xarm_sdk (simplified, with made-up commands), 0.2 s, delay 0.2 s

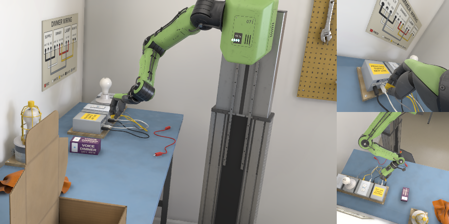R 120 -516 103, -7 -34 -94, -51 -80 33, 6, tips 14 35 124, 24 56 126, 6 57 125, -10 43 56. Base. Camera 1746 319 701, -90 -32 -30, -36 93 9
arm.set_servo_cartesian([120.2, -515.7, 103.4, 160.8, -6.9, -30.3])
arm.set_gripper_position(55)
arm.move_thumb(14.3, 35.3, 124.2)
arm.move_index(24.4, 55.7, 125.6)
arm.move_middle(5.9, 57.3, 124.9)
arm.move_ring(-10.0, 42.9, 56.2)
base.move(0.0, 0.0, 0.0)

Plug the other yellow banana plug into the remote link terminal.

arm.set_servo_cartesian([37.3, -523.8, 103.5, 152.3, -8.6, -41.6])
arm.set_gripper_position(0)
arm.move_thumb(18.2, 61.7, 113.1)
arm.move_index(21.0, 42.6, 120.3)
arm.move_middle(5.5, 46.9, 119.5)
arm.move_ring(-10.0, 42.1, 56.7)
